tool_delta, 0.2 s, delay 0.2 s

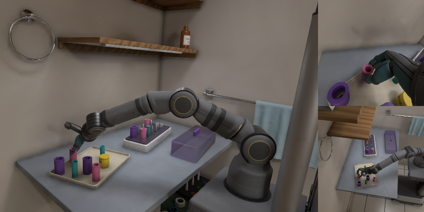R -323 393 795, -52 85 -5, -9 0 100, 24, tips 12 19 105, 18 56 105, 3 55 105. Base. Camera 466, 1 23 97, 100 -6 0

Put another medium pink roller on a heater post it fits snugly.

R486549410493500510485t501508498i499495499m501497499 B500500500
